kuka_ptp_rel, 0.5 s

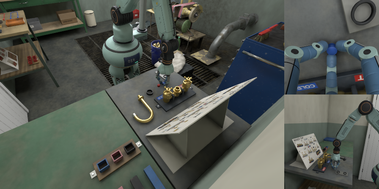R joints -2 37 113 -1 25 -40, 452 17 16, 0 0 -100, 73 68 0, 16, tips 0 -16 147, 14 8 147, -14 8 147. Torso joints 318. Base. Camera 919 -479 600, -57 39 -72, 57 82 0

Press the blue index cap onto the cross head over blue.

GRIP(0.0)
SET_thumb({thumb_x 0.0, thumb_y 12.0, thumb_z -7.9})
SET_index({index_x -14.8, index_y -8.6, index_z -10.9})
SET_middle({middle_x 14.8, middle_y -8.9, middle_z -10.8})
